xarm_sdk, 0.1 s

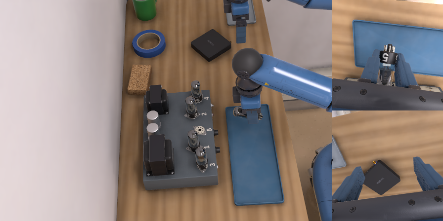R 508 -289 117, 0 0 -100, 0 100 0, 94. L 505 31 88, -9 -6 -99, 10 99 -7, 31. Camera 635 886 1217, 8 -62 -78, -99 2 -11
right.set_servo_cartesian([508.1, -289.4, 116.8, 180.0, -0.1, -180.0])
right.set_gripper_position(850)
left.set_servo_cartesian([505.4, 31.3, 87.8, -176.2, -4.6, 174.1])
left.set_gripper_position(276)

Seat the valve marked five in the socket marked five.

right.set_servo_cartesian([507.7, -289.4, 117.0, 180.0, 0.0, -180.0])
left.set_servo_cartesian([509.8, 33.8, 96.1, -175.5, 2.4, 172.6])
left.set_gripper_position(3)
